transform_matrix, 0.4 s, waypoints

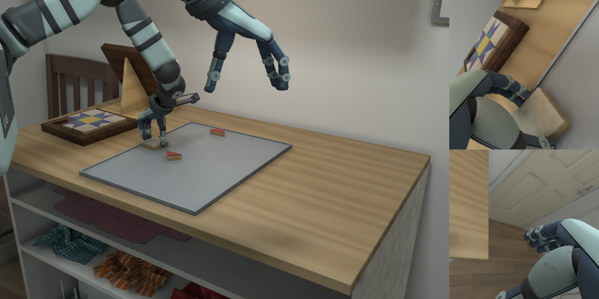R 480 -252 337, 0 0 -100, 100 0 0, 81, tips 13 -10 103, 18 89 104, 3 90 105, -11 90 102. L 434 366 28, 0 0 -100, 52 -85 0, 50, tips 13 -6 105, 20 -69 106, 5 -69 105, -8 -34 53. Base. Camera 267 -853 499, 27 88 -38, 96 -29 0
right matrix: 0.000 1.000 -0.002 0.480 1.000 0.000 0.001 -0.252 0.001 -0.002 -1.000 0.337; gripper: 0.081; thumb: 0.013 -0.010 0.103; index: 0.018 0.089 0.104; middle: 0.003 0.090 0.105; ring: -0.011 0.090 0.102
left matrix: 0.855 0.519 0.003 0.434 0.519 -0.855 0.005 0.366 0.005 -0.002 -1.000 0.028; gripper: 0.050; thumb: 0.013 -0.006 0.105; index: 0.020 -0.069 0.106; middle: 0.005 -0.069 0.105; ring: -0.008 -0.034 0.053
base: 0.000 0.000 0.000

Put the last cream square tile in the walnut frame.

left matrix: 0.855 0.519 0.003 0.434 0.519 -0.855 0.005 0.367 0.005 -0.002 -1.000 0.048; gripper: 0.035; thumb: 0.013 -0.014 0.105; index: 0.020 -0.066 0.105; middle: 0.005 -0.064 0.104; ring: -0.008 -0.034 0.051
